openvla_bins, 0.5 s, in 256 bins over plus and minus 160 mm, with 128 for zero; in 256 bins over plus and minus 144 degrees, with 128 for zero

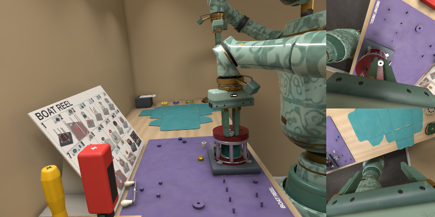R 274 -306 1069, 10 97 24, 19 -25 95, 110. L 190 64 604, 9 97 24, -99 11 -7, 15. Base. Camera 358, -10 -97 -24

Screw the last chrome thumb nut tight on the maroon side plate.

128 128 128 128 128 128 255 128 128 128 128 128 128 71 128 128 128
